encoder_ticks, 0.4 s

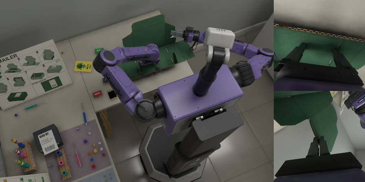R joints 27 62 128 106 8 -24 -94, 540 -137 942, 56 83 -1, -75 51 42, 10. L joints 103 21 54 108 -82 -65 105, 447 57 817, 17 0 -99, 1 100 0, 93. Torso joints 746. Base. Camera -304 433 2321, 37 -15 -91, -37 -93 0
2350,2750,3504,3259,2137,1774,983,10,3215,2291,2657,3275,1119,1309,3246,93,746,0,0,2048

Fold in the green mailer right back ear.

2258,2757,3547,3306,2150,1825,893,0,3201,2285,2651,3259,1111,1316,3248,94,745,0,0,2048
